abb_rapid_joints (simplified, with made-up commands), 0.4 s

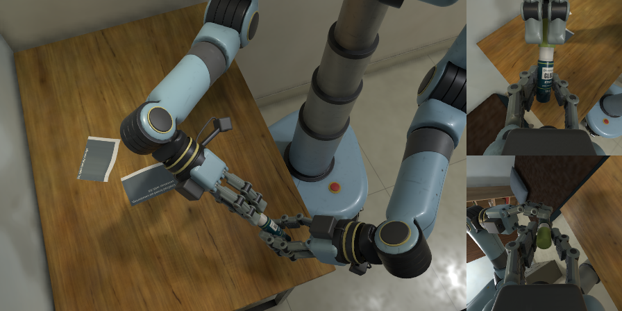R joints 30 -2 77 51 -97 13, 542 -41 998, 5 79 -61, 0 -61 -79, 23. L joints 29 -7 69 47 -89 -87, 546 3 953, 6 -80 -60, -100 0 -10, 19. Torso joints 559. Camera 768 28 1670, -42 -19 -89, -41 91 0
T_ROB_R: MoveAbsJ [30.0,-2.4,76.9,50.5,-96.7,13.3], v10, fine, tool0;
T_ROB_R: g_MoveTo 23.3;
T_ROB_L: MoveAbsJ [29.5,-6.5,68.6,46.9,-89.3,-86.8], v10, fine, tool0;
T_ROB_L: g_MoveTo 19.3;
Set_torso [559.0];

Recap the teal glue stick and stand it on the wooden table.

T_ROB_R: MoveAbsJ [29.8,-2.8,76.8,50.1,-96.4,13.2], v20, fine, tool0;
T_ROB_R: g_MoveTo 0.4;
T_ROB_L: g_MoveTo 0.3;
